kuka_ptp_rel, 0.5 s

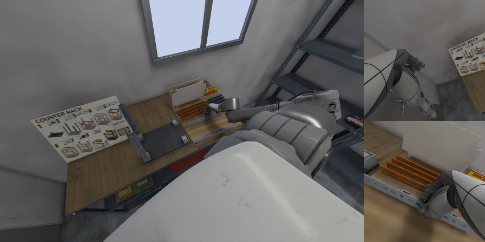R joints -21 75 -27 100 21 -12 72, 406 -569 883, 6 25 -97, 97 -26 0, 0, tips 17 43 134, 25 58 136, 7 57 135, -11 56 131. L joints 44 95 -8 120 90 -87 42, 537 440 1434, 0 0 -100, -100 0 0, 104, tips 9 10 133, 25 -112 135, 7 -113 135, -11 -113 131. Torso joints 901. Base. Head -42 53. Camera 109 -51 1591, 44 -40 -80, -67 -74 0

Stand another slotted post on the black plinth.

R: PTP_REL {A1 -2.71, A2 3.83, A3 2.49, A4 3.45, A5 -0.24, A6 -0.36, A7 3.17}
R: GRIP(0.5)
L: PTP_REL {A1 0.21, A2 -0.10, A3 -0.12, A4 -0.03, A5 -0.04, A6 -0.13, A7 0.03}
